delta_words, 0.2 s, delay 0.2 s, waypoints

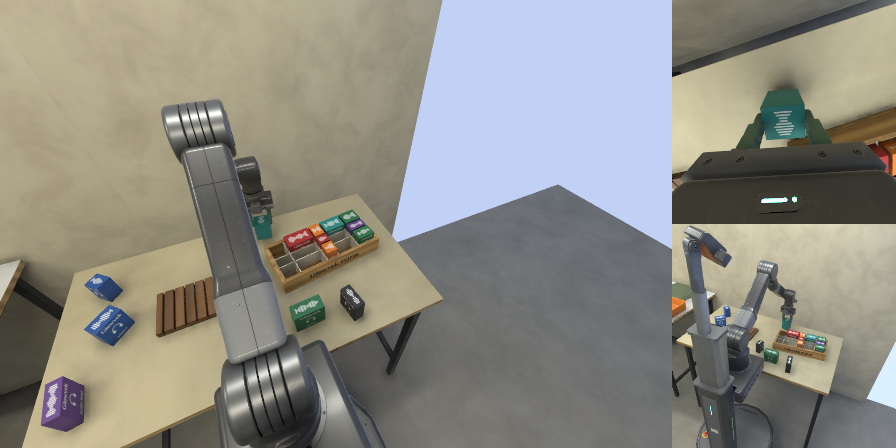R -275 687 718, 0 100 0, 97 0 23, 54. Base. Camera 769, 0 70 72, 100 0 0

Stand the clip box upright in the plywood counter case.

R right 7 up 83 near 10 cw 6 close 2 B500500500
